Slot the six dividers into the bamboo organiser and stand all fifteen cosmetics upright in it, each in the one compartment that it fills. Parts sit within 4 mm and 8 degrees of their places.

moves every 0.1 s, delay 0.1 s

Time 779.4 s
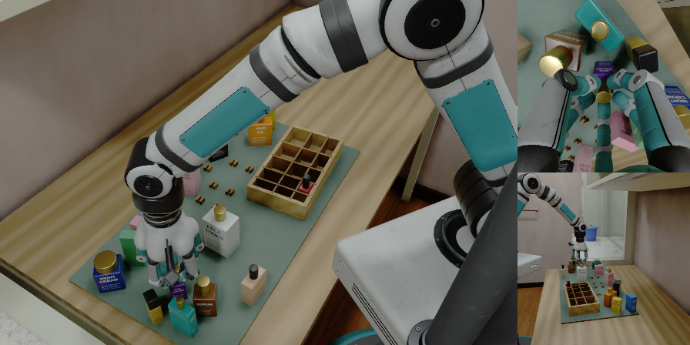C543 R464676373500600500423500564022t500481646i518494646m512515647r489516646l482494647e545550371

Rt500504500i496502500m497496500r502496500l505501500
Rt500501500i496502500m497496500r503496500l505502500
Rt500504498i494502497m496495497r504495497l507502497
Rt500514492i481506488m488484487r512484487l520506487
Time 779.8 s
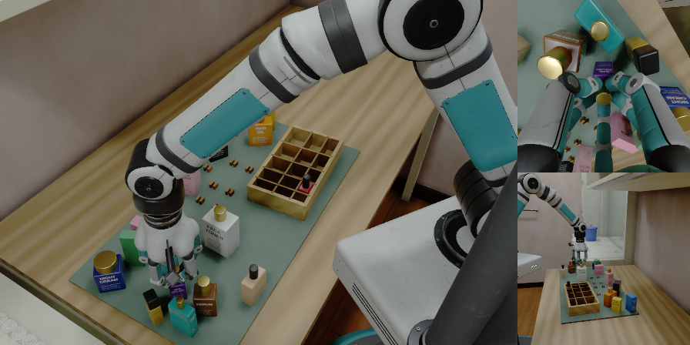C543 R464676373500600500423500564017t500483647i516495647m510513648r490513647l484495648e545550371

R501498500t500523485i470509477m481474476r518475476l531510475
R501491500t500525483i467510473m479472472r520473473l533511471
R501482500m480473473l532511472
R502471502r519474475l532511473
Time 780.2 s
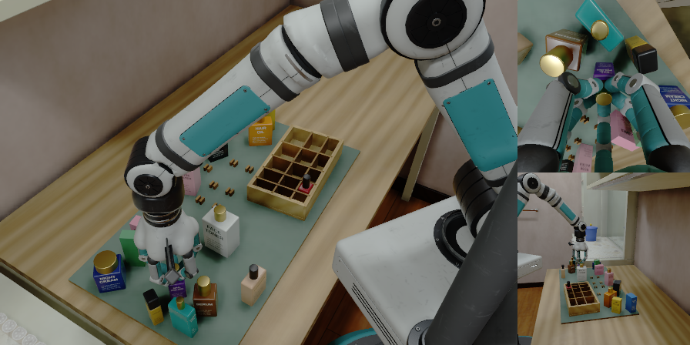C543 R464674373500600500423500564013t500485646i515495646m509512646r492511645l487495646e546550371

R505462504499499500500i468510474
R511457512499495501500r518474475
R519458521500492501500
R526463529500489502500
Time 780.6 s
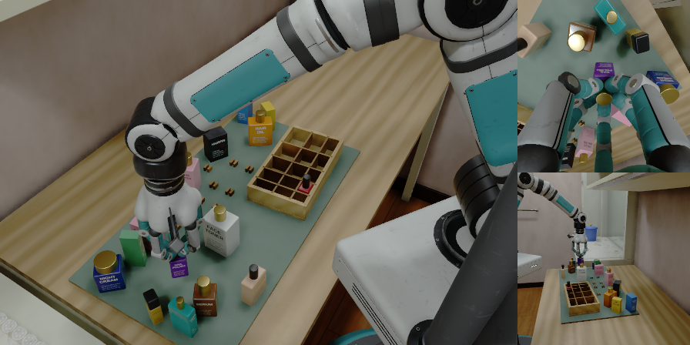C543 R467658376499600499420500561013t500485646i515495646m509512646r492512645l487496646e555545372

R530469533499487502500
R533476536499486502500
R534481538500486501500
R535485539500485502500
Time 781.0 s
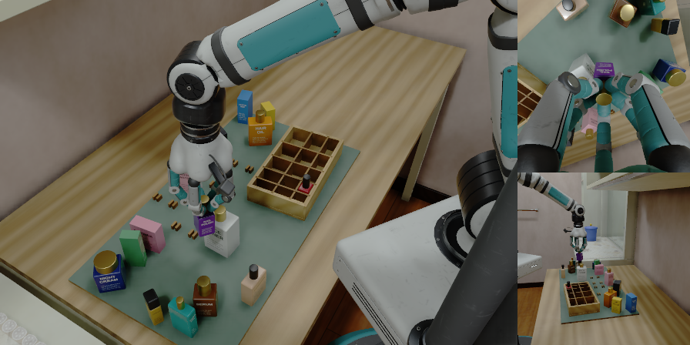C543 R480646391496600497410497544013t500485646i515495646m509512646r492511645l487495646e571539374

R536488539500485502500
R536491540501485502500
R536495540501485502500m481472474
R537499540501485502500
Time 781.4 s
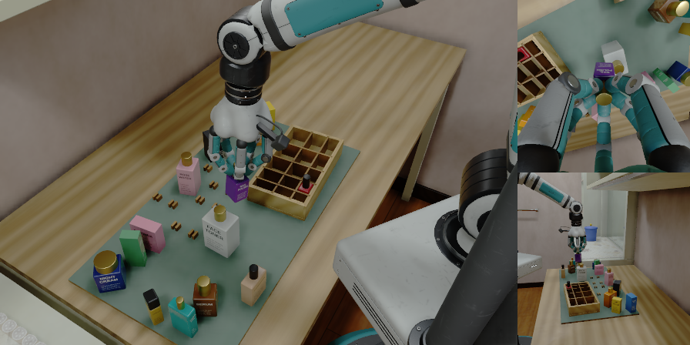C543 R493642405493600496404494526013t500485646i515495646m509512646r492511645l487495646e584537374

R537502541501484502500
R536506540501484502500
R535511539501485502500
R533518537501486503500
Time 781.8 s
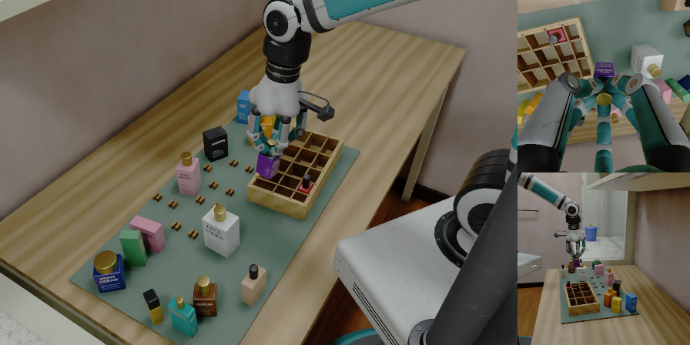C543 R510643424490599495401490501013t500485646i515495646m509512646r492511645l487495646e590536373

R530525534501488502500
R523531526502491501500
R515532516502494501500
R508526508
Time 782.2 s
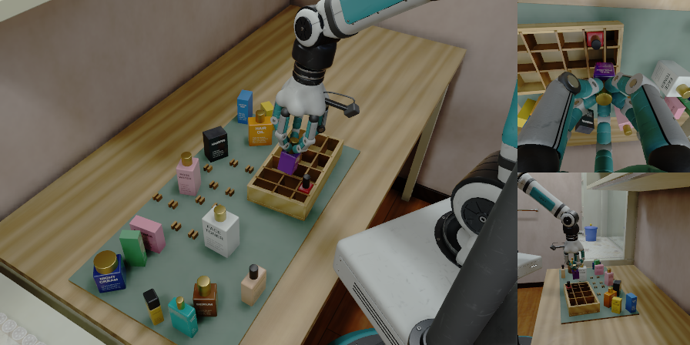C543 R520653436488599494402487486013t500485646i515495646m509512646r492511645l487495646e587536378

R504518502500499500500i467509473r518474476l532510473
R502508500
R501502500
R501499500501500500500
